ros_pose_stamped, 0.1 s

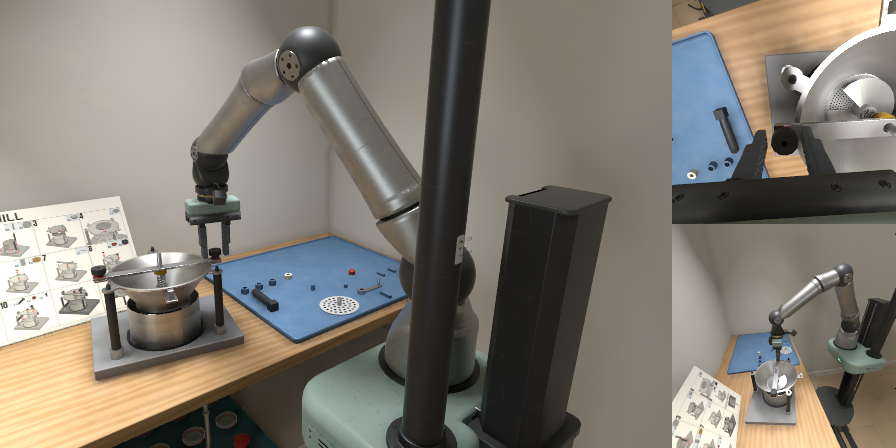R 556 123 200, 0 0 -100, 19 98 0, 37. Base. Camera -352 550 567, 72 -63 -29, -65 -76 2
pose: {position: {x: 0.5561, y: 0.1226, z: 0.2005}, orientation: {x: -0.094, y: -0.996, z: -0.002, w: 0.002}}
gripper: {position: 0.0367}
base: {forward: 0.0000, left: 0.0000, turn_left: 0.000}

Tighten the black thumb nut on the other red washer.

pose: {position: {x: 0.5557, y: 0.1225, z: 0.2008}, orientation: {x: -0.095, y: -0.995, z: -0.002, w: 0.001}}
base: {forward: 0.0000, left: 0.0001, turn_left: 0.000}
